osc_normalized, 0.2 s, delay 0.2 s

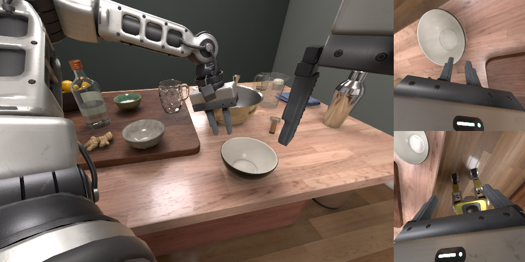R 278 29 261, 0 0 -100, 0 -100 0, 110. L 420 269 115, 13 -28 -95, -39 87 -30, 28. Camera 104 62 359, 60 58 -56, 70 -72 0

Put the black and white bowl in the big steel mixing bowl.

[0.000, 0.000, 0.000, 0.000, 0.000, 0.000, -1.00, -0.006, 0.001, -0.004, 0.000, 0.000, 0.000, 0.49]
